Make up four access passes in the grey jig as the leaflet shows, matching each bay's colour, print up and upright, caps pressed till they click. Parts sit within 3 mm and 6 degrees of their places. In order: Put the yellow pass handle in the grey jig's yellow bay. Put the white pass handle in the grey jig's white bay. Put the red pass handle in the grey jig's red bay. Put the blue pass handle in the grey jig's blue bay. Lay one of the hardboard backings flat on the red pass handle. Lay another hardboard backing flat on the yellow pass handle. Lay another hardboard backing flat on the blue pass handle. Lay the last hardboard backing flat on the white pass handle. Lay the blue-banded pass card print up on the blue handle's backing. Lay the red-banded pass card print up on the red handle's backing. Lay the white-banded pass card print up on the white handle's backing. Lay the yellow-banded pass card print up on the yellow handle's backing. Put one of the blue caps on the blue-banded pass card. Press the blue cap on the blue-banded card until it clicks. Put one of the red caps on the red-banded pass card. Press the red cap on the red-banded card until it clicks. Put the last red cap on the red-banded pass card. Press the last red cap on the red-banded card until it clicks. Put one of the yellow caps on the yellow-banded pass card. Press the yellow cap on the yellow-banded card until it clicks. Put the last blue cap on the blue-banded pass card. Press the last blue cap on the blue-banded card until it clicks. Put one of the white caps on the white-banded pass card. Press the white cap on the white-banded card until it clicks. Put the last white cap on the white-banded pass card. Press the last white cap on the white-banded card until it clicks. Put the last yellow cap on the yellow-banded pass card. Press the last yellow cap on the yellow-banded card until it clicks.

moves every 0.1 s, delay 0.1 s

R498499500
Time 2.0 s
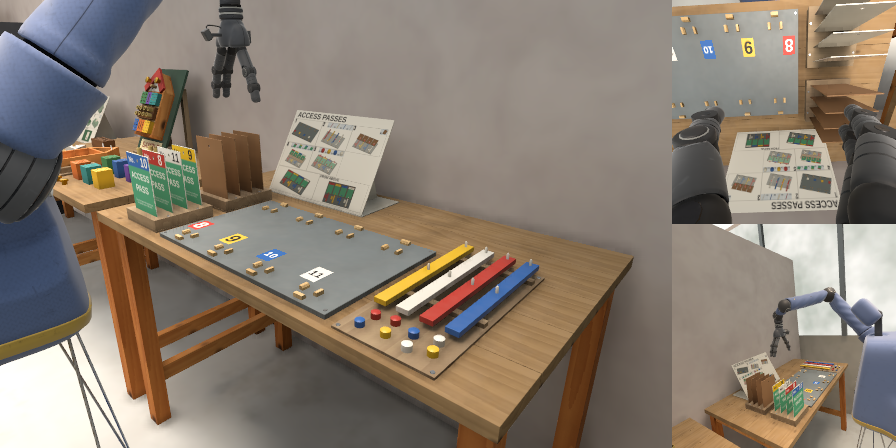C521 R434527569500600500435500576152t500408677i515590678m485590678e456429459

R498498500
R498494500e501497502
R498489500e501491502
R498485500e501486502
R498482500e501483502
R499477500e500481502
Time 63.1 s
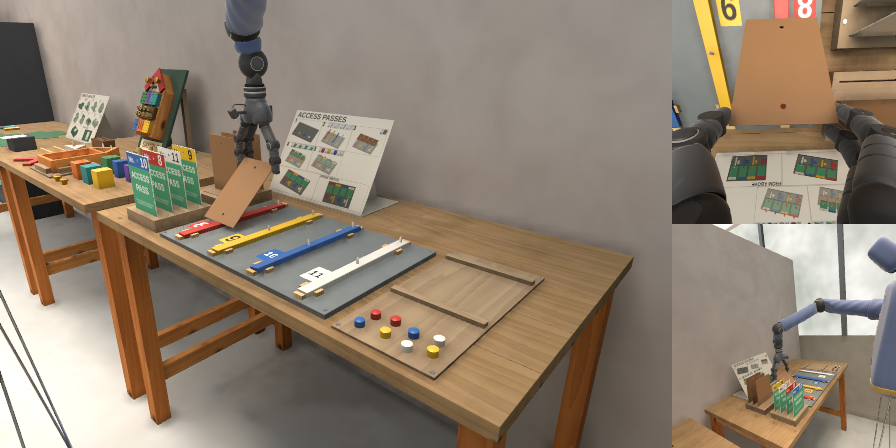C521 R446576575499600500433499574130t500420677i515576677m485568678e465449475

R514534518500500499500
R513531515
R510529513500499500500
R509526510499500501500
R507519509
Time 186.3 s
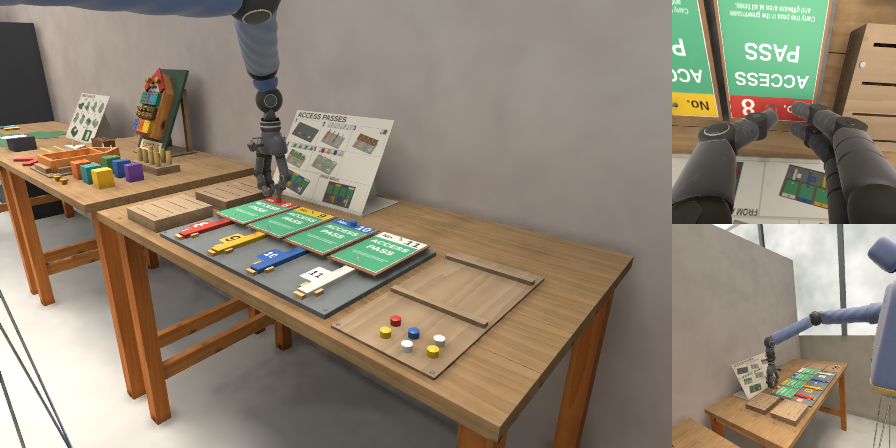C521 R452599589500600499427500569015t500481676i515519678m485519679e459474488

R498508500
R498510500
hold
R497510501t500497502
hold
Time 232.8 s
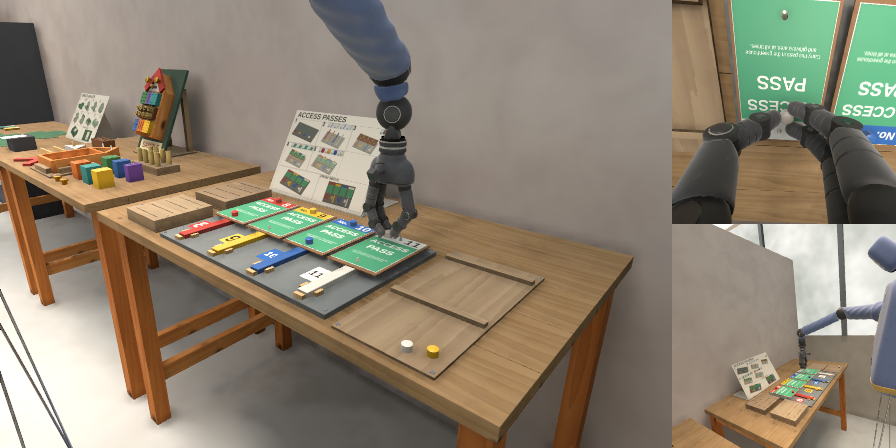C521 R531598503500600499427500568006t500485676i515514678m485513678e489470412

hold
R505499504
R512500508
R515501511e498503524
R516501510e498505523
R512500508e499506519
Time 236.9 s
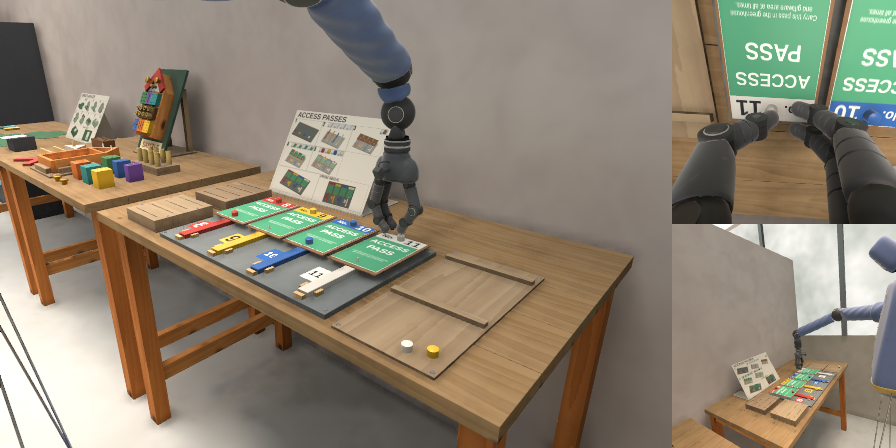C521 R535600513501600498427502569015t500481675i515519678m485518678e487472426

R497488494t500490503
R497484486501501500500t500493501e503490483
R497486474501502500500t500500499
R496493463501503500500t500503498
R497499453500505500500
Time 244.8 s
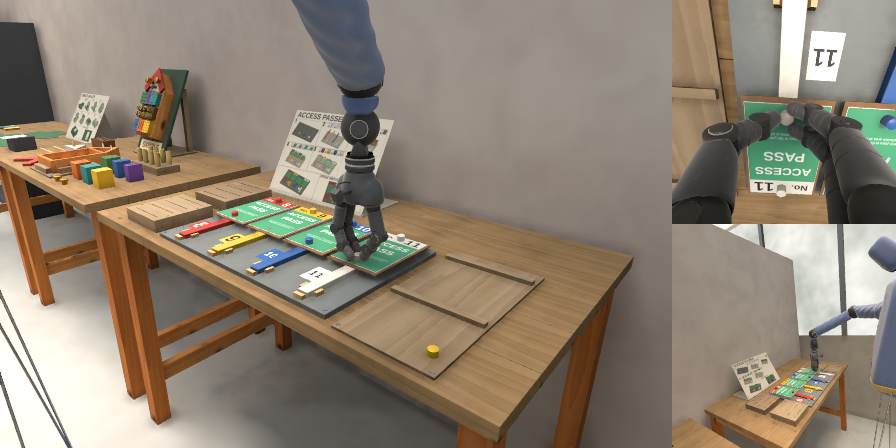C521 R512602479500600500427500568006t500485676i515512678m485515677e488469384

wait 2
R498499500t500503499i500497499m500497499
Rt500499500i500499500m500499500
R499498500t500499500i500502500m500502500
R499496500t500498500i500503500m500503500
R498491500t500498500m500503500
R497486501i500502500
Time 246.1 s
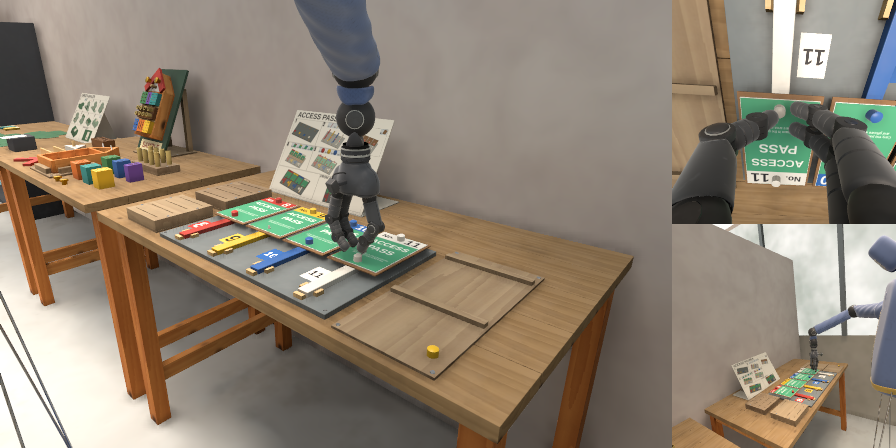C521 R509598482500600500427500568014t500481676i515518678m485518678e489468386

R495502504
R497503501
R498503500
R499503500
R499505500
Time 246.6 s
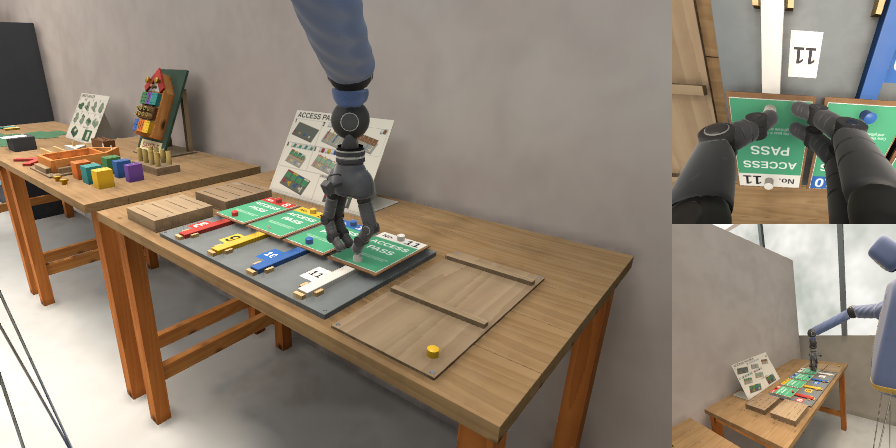C521 R508599484501600500427501568015t500481676i515518678m485518678e489469387

R498508500t500498501
R498509500
R498509500
Rt500497502
R498509500t500497503
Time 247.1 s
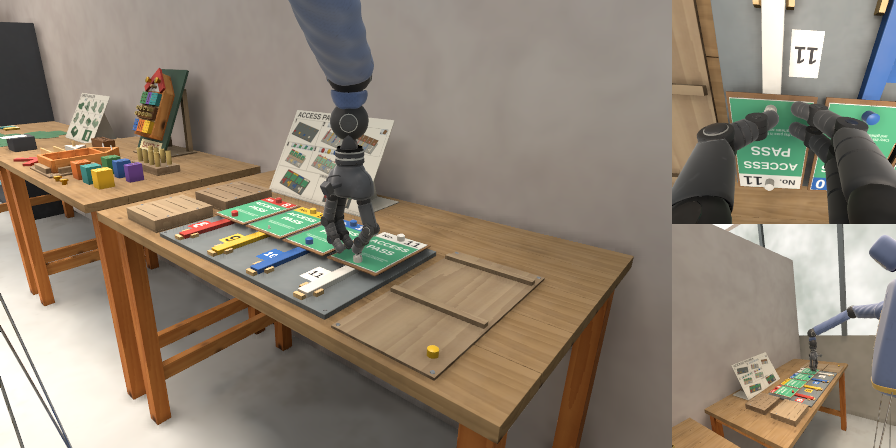C521 R508600483501600499427502568014t500482675i515518678m485518678e489469388

Rt500496503
R498508500
R498501500t500495503
R498493499t500490504i500504500m500505500e499497495
R501487494t500490503e499492489
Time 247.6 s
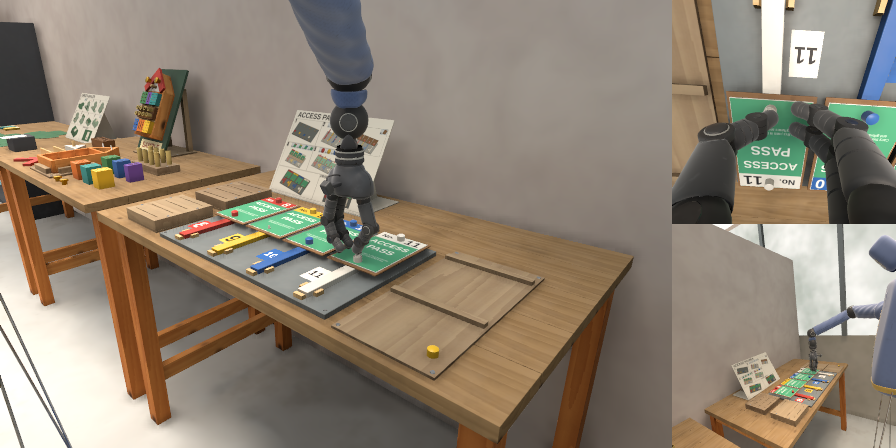C521 R508599484501600499427502568015t500481676i515518678m485518678e489469388

R504484486t500494501
R508488474t500501498
R513495463t500503498
R518498455
R519500452
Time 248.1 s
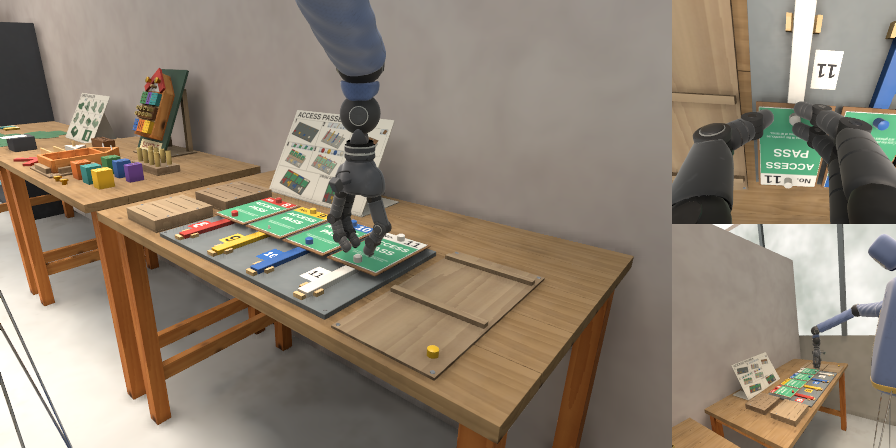C521 R513595471500600500427500568025t500475677i515522678m485523678e487466377

R520500450e490500464
R520499450t500501500e490499465
R519498450e489502465
R519498450e489502468
R519501450e489505470
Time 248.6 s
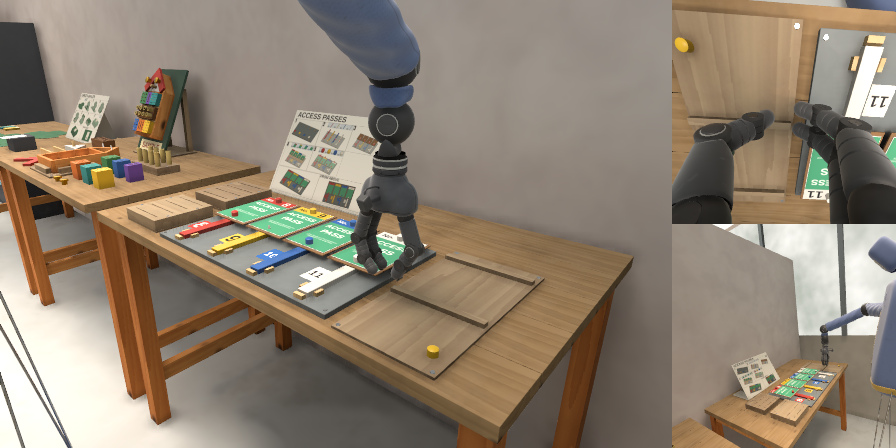C521 R526596441500600500427500568024t500476677i515522678m485523678e481466352

R520499450e489503473
R520501450
R519504452
R517508456499500500500
R514510462
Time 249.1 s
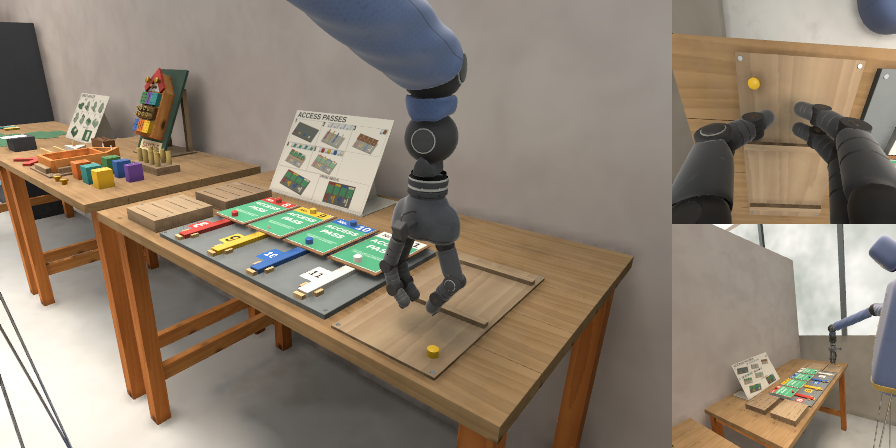C521 R536598417500600500427500568024t500476677i515522678m485523678e475468339

R510509472
R506505482
R502501492
hold
hold
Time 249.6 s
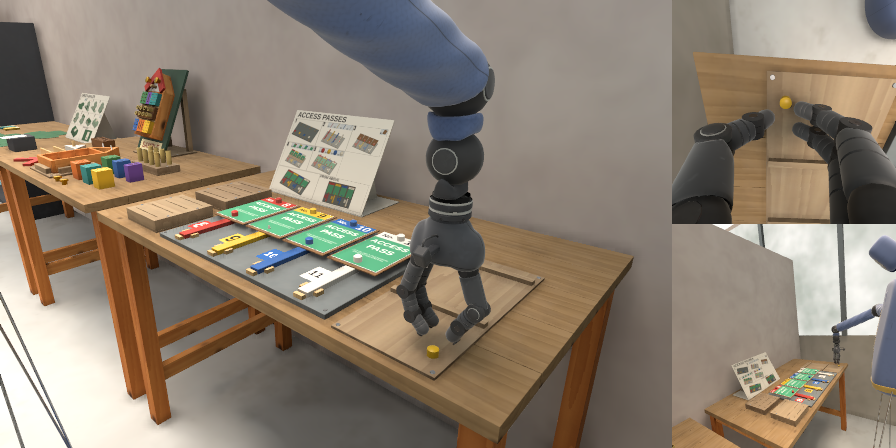C521 R541602406500600500427500568024t500476677i515522678m485523678e473470334

hold
hold
R496504497
R493509494
R493511494
R495511496t500505500i500496500m500497500e502501503
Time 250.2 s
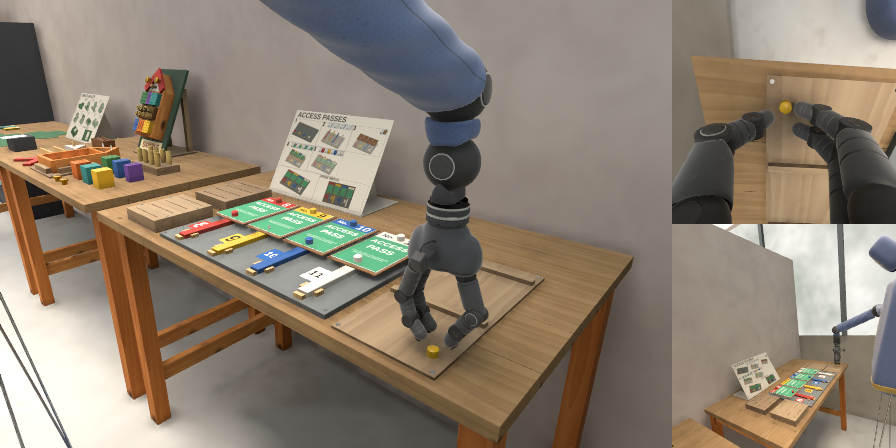C521 R539604405500600499427500568024t500476677i515522678m485523678e472471333

R497510498m500496500
R499507500t500505500i500495500
R499504500t500505500i500495500m500496500
Rt500505500i500495500m500496500
Rt500505500i500495500m500496500
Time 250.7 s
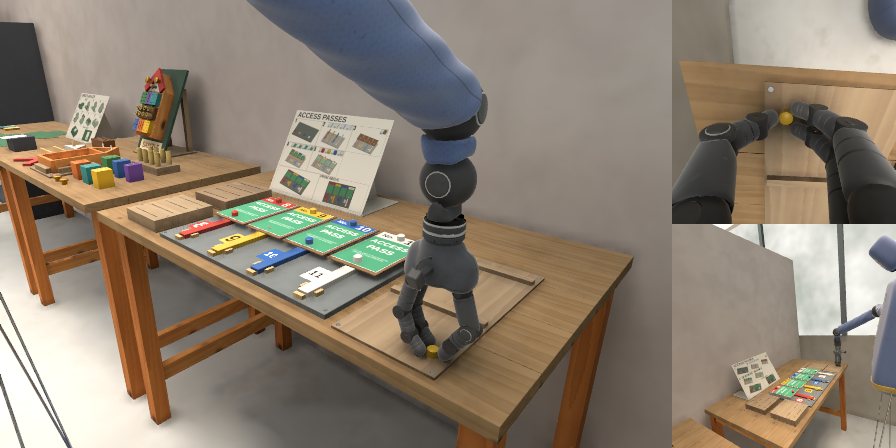C521 R539609404500600499427500568014t500481677i515517678m485519678e473471334

Rt500506500i500495500m500496500
Rt500501500i500501500m500496501
R497501501t500503499i500499499m500499500
Rt500505497i500496498m500498498
Rt500509497i500493498m500497498
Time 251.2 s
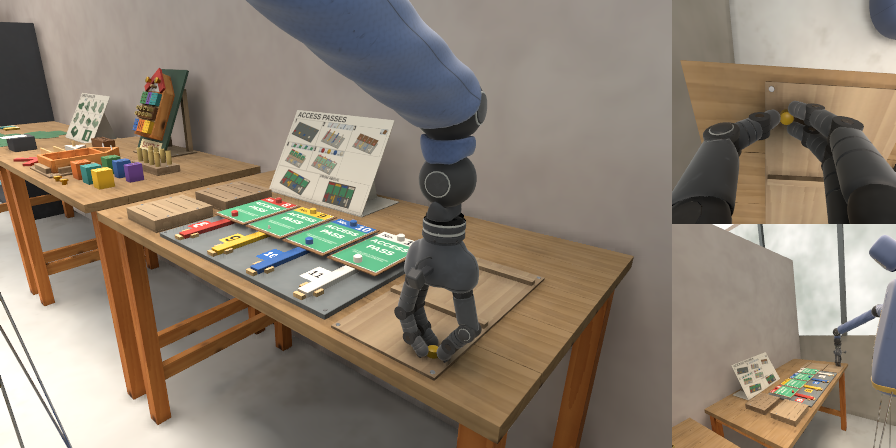C521 R539609404500600499427501568009t500483677i515515678m485515679e473471334

Rt500509497m500496498
Rt500508497
Rm500495498
hold
R498499500
R498493500
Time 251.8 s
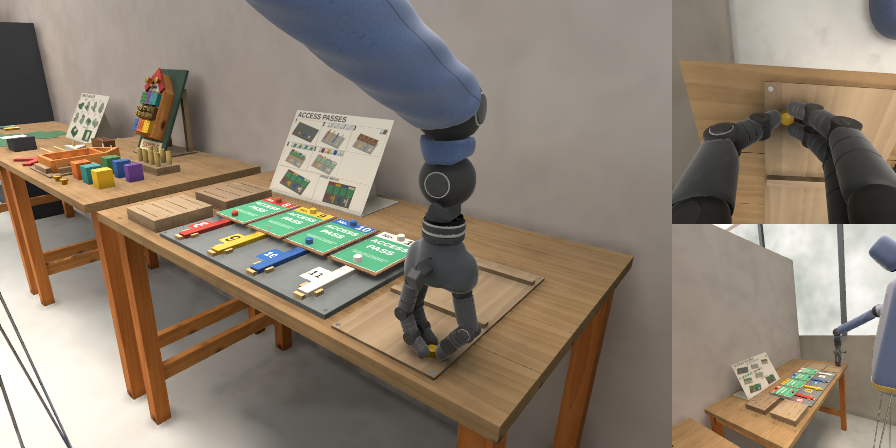C521 R539609404500600499427501568006t500485676i515513678m485515677e473472334

R498485501
R496477504
R492475509
R484476520
R477480531
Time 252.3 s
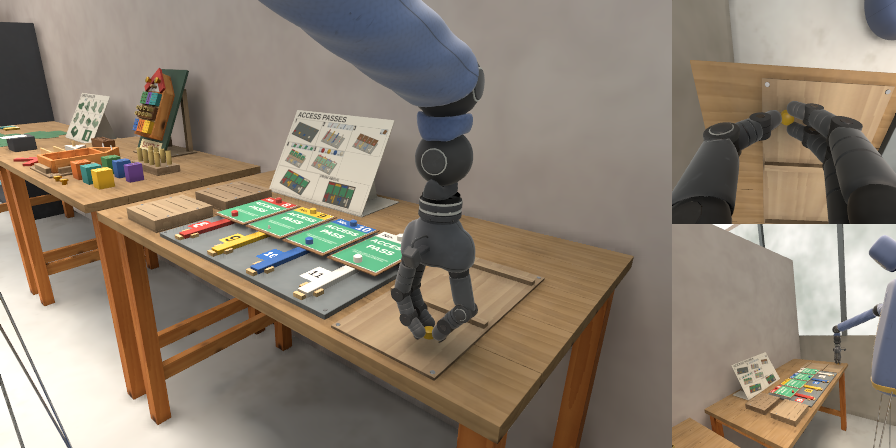C521 R536600407500600500427500568006t500485676i515513678m485515677e471470332

R471489538e508495515
R469495542
R468498543
R467499543
R467498542e511499523
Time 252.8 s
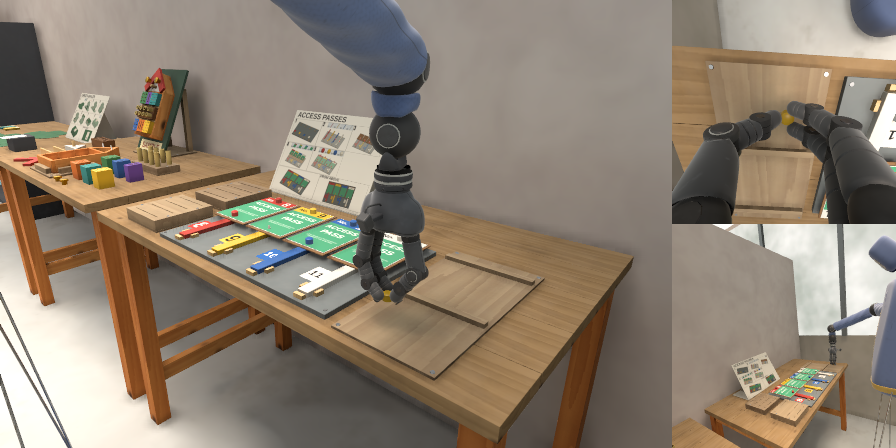C521 R521597428500600499427501568006t500485676i515513678m485515677e475468338

R467498543e512497526
R467498544e513498530
R467498544e512499531
R467500543e512501531
R467499542e510502532
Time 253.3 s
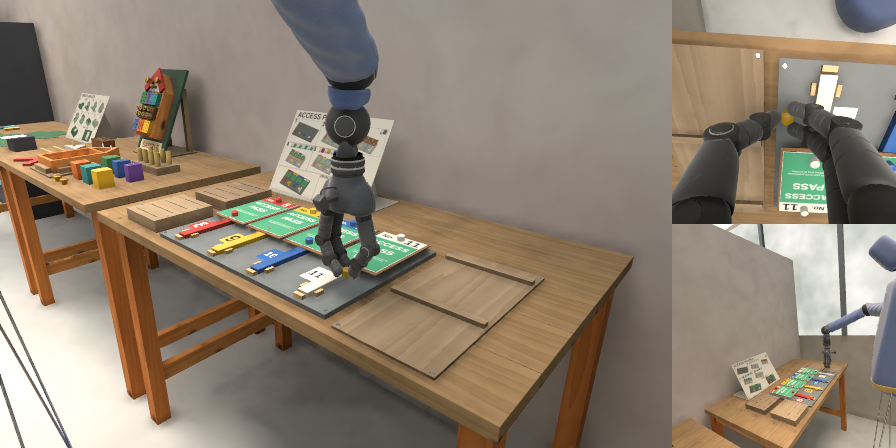C521 R502597453500600499427501568006t500485676i515513678m485515677e483467357

R467497543e511499535
R466499542e509503536
R467497544e509501539
R467500543e508504541
R468497544501500500500e507500540
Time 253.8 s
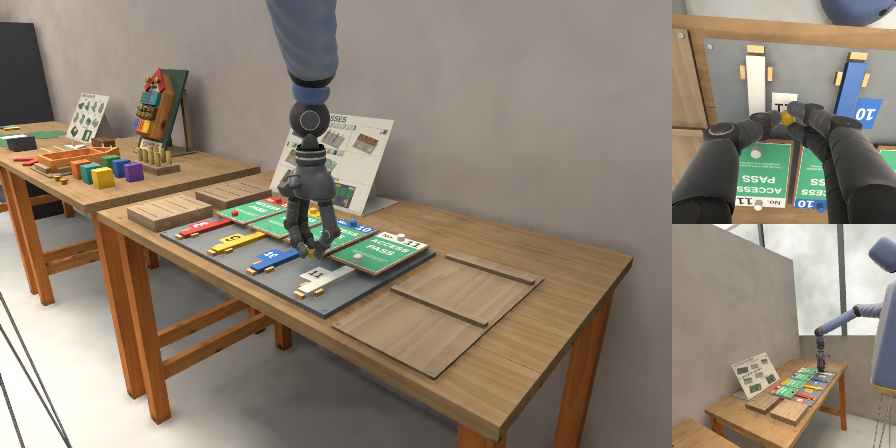C521 R486597474500600499427501568006t500485676i515513678m485515677e487467374

R467499543e505503543
R467498543e504504543
R467498542e502505545
R468497543e501502545
R467501542e499505547
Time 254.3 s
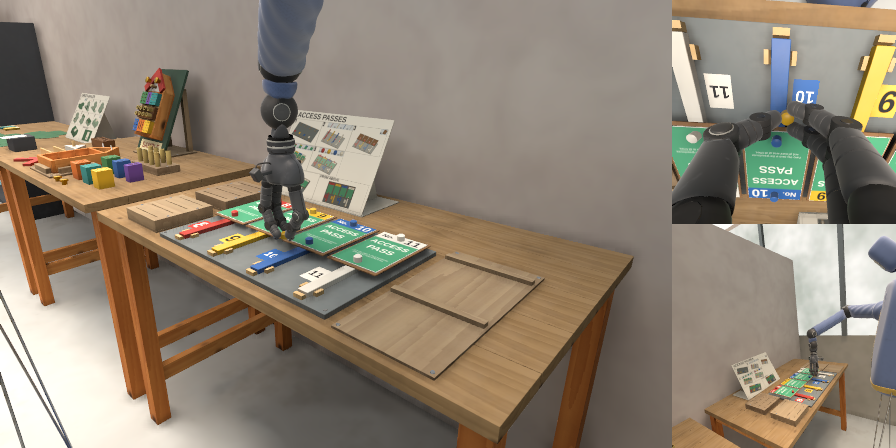C521 R469596497500600500427501568006t500485676i515513678m485515677e489467399

R467498543e497505547
R467499542e496505545
R471500539e495507541
R475501534e494506537
R480503524e495505527
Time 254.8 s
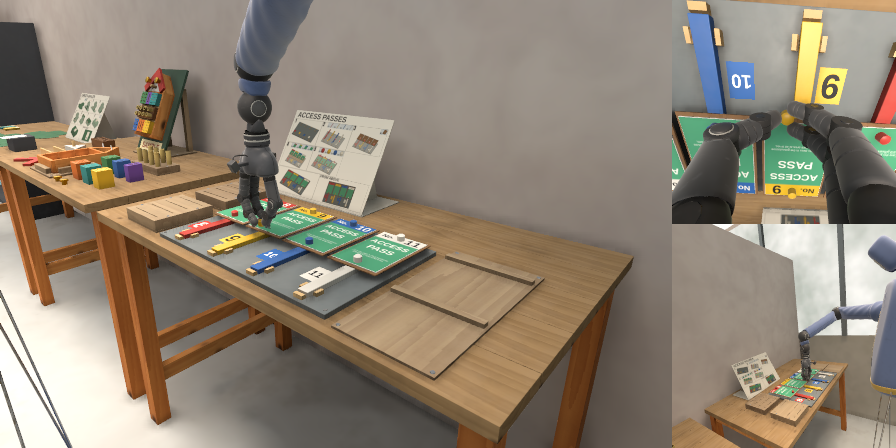C521 R453597519500600499427501568006t500485676i515513678m485515677e487469425

R487501516e498505516
R493500507e499503506
R497499502e501502500
Rt500507498i500494498
hold
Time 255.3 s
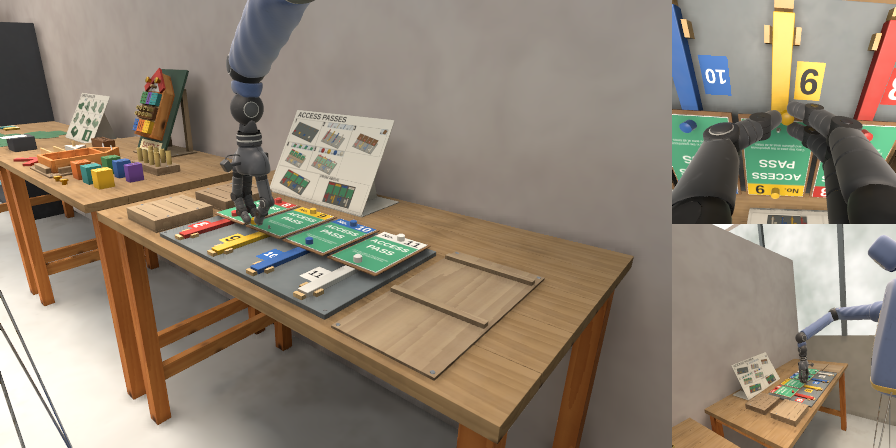C521 R449598525500600500427500568006t500485676i515513678m485515677e485470434

hold
hold
R505500503
R511501507
R515501509
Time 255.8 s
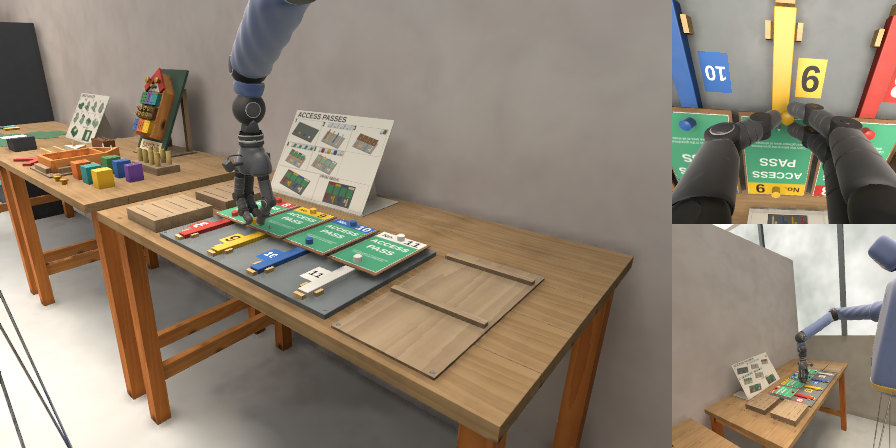C521 R450598526500600500427500568006t500485677i515513678m485515677e485470434

R515502509
R511502506
R506503504
R502503502
R500504500
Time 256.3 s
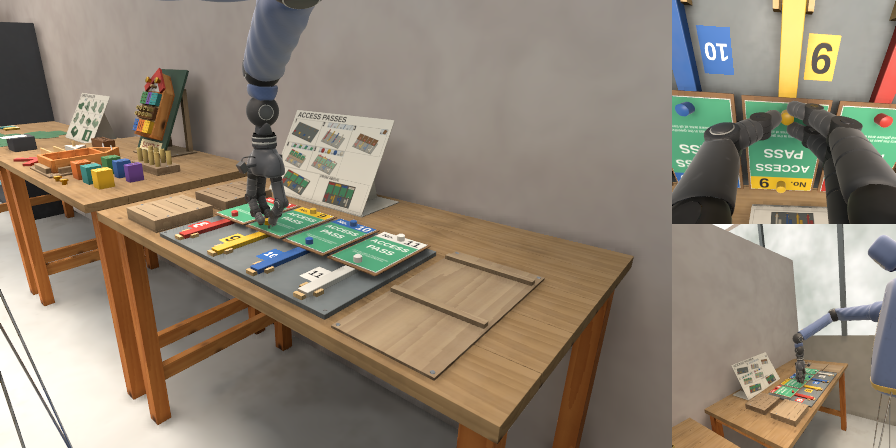C521 R457600530500600500427500568006t500485677i515513678m485515677e485471436

R499504500
R499504500
R499502500
hold
hold
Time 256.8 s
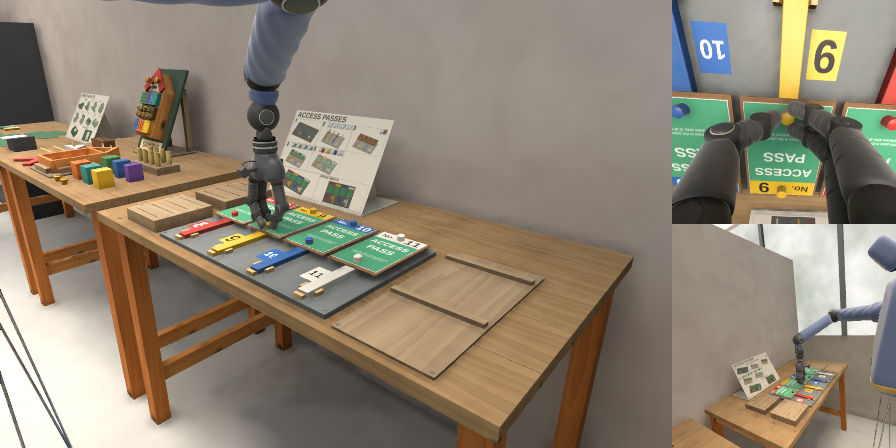C521 R457603530500600500427500568006t500486677i515513678m485515677e485473436

R498499500t500505498i500495498m500496499
R498500500t500502499i500498499m500499499
R498499500t500499500i500501500m500501500
R499496500t500498500i500502500m500502500
R499491500t500497500i500504500m500503500
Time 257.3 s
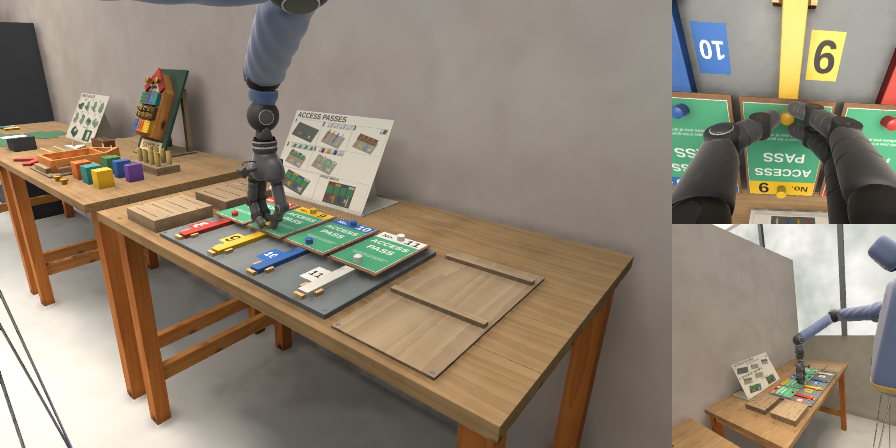C521 R457603530500600500427500568008t500484677i515514678m485516677e485473436

R498486501t500497500m500503500
R495486504m500503500e500492503
R492490507t500498500i500502500m500501500
R489496510m500499501
R489499511
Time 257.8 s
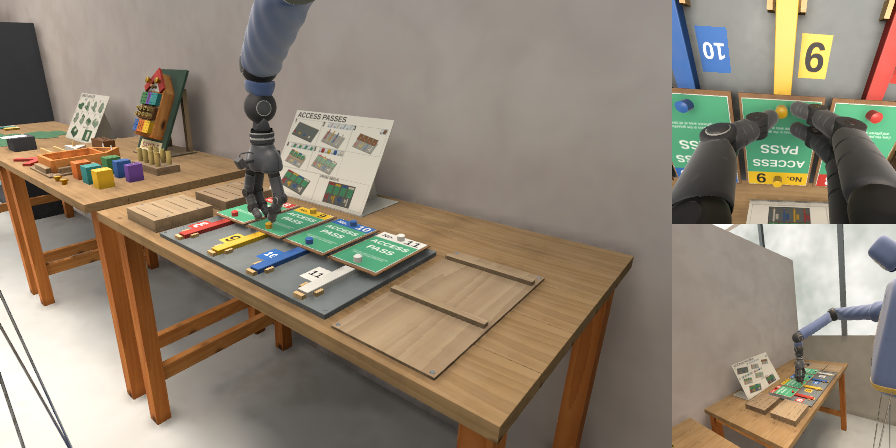C521 R455597532500600500427500568015t500481677i515518678m485519677e485470437

R492502508
R495503503
R497503500
R498503500
R499504500m500501500
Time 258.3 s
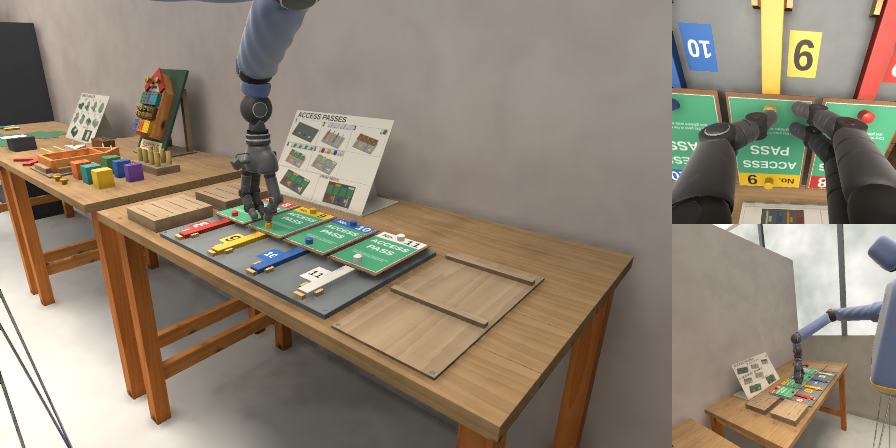C521 R452599535500600500427500568015t500480677i515518678m485518678e484471441

R499506500
R499508500
R498510500
R498510500t500498501
hold
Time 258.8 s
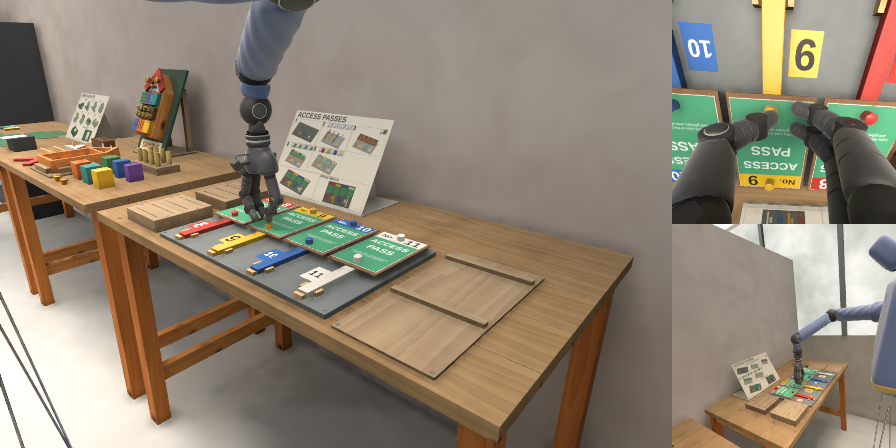C521 R452600534501600499427501568014t500482675i515518678m485519678e483472442

Rt500497502
Rt500496503
R498508501
R498502501
R498493501t500495504
R497480500e503487491
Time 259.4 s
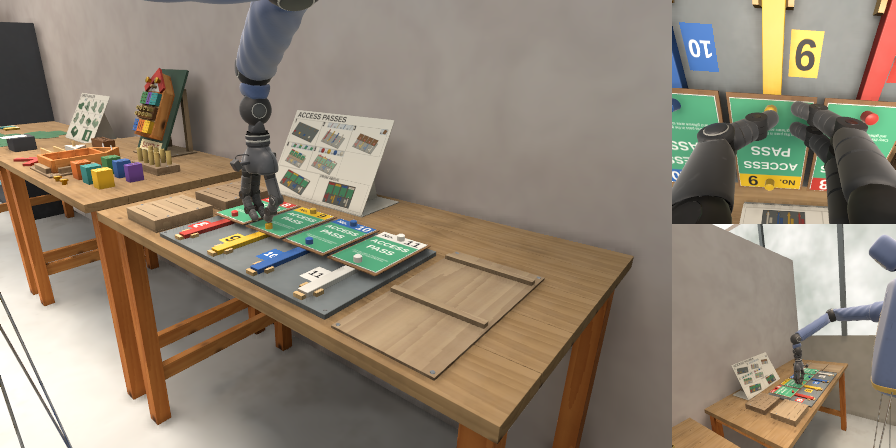C521 R452600534501600499427502568015t500481676i515518678m485519678e483472442

R496464498t500495501i500504500m500504500
R493454494t500490499i500513500m500512500
R490452490t500483498i500521500m500520500e502474487
R489456490t500477498i500526500m500525500e499462491
R490463492t500474499i500527500m500527500e496459496
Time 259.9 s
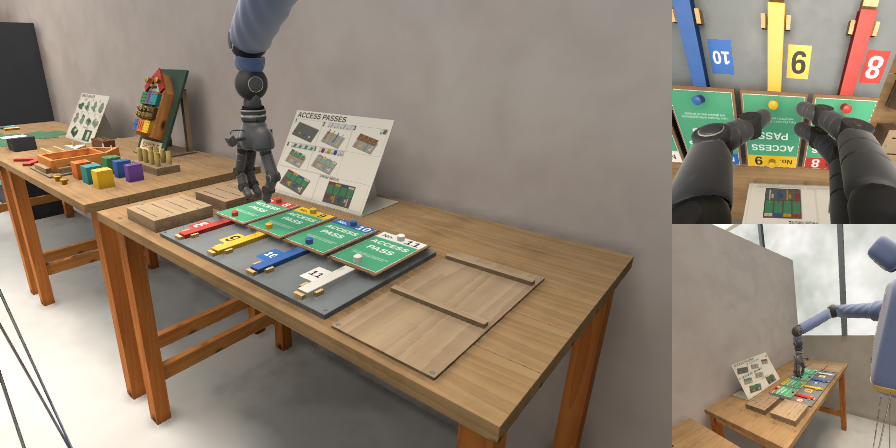C521 R450582532501600501427500568038t500469678i515529678m485529678e484461437

R493472495t500473500i500528500m500528500e495467499
R495481496t500473500i500528500m500528500e495472500
R497491498t500472499i500528499m500528499e497483500
Rt500472499i500525500m500525500
R499499500t500483500i500514500m500515500
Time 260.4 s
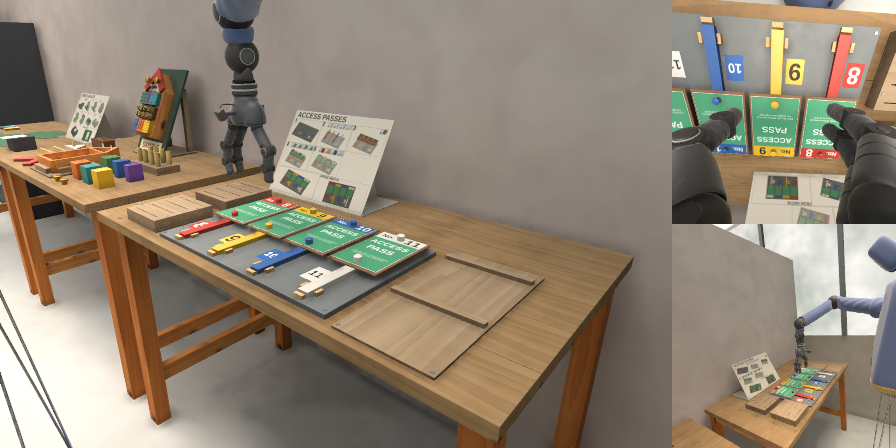C521 R447569529500600500427500568120t500428677i515571679m485570679e482443436

Ri500511499m500512499
Rt500495499
Rt500497499
Rt500498500i500502500m500501500
hold
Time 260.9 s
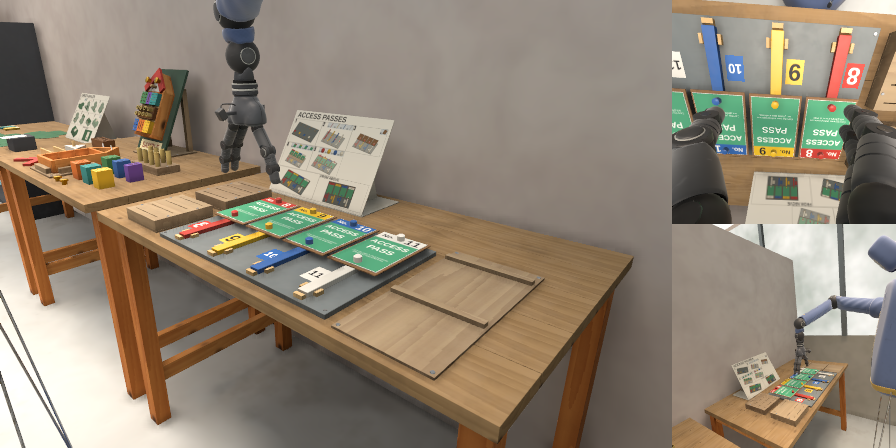C521 R447569529500600500427500568152t500408676i515590678m485591678e482443436

hold
hold
hold
hold
hold
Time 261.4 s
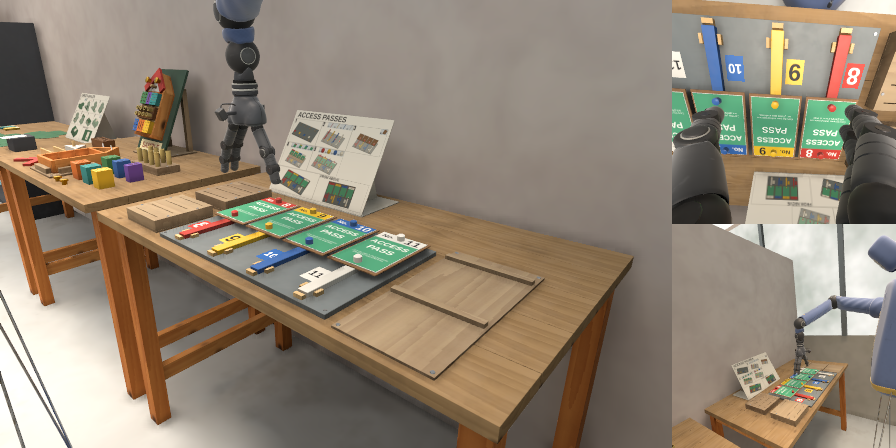C521 R447569529500600500427500568152t500408677i515591678m485591678e482443436

hold
hold
hold
hold
hold
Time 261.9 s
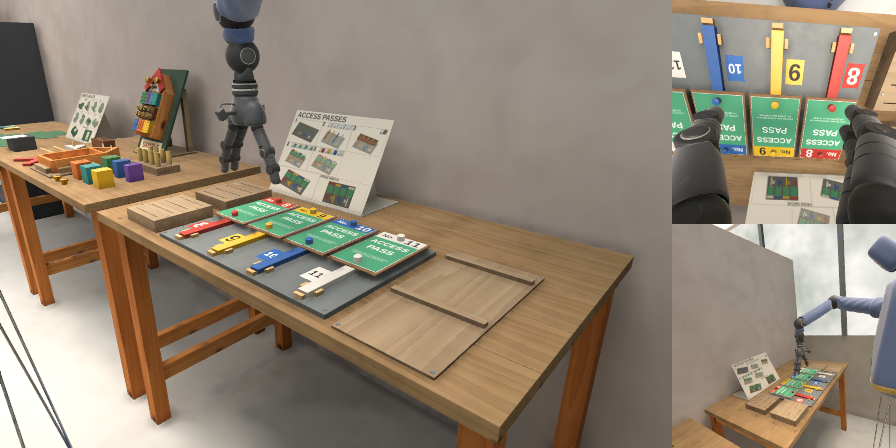C521 R447569529500600500427500568152t500408677i515591678m485591678e482443436

done
